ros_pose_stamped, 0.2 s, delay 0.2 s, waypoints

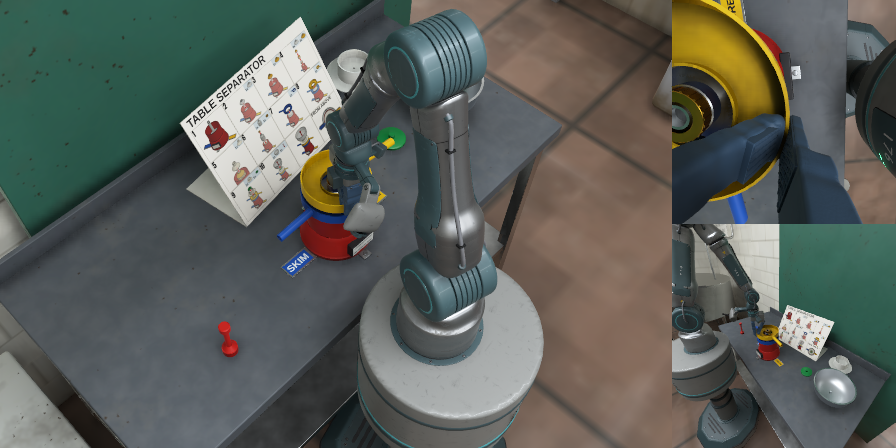R 301 -157 193, 0 0 -100, -79 61 0, 2. Base. Camera -122 645 1442, 28 -49 -82, -87 -49 0
pose: {position: {x: 0.3011, y: -0.1572, z: 0.1935}, orientation: {x: -0.443, y: 0.897, z: -0.001, w: 0.000}}
gripper: {position: 0.0017}
base: {forward: 0.0000, left: 0.0000, turn_left: 0.000}

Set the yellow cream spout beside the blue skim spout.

pose: {position: {x: 0.2988, y: -0.1606, z: 0.1811}, orientation: {x: -0.464, y: 0.886, z: -0.003, w: -0.004}}
gripper: {position: 0.0000}
base: {forward: 0.0003, left: 0.0008, turn_left: 0.000}
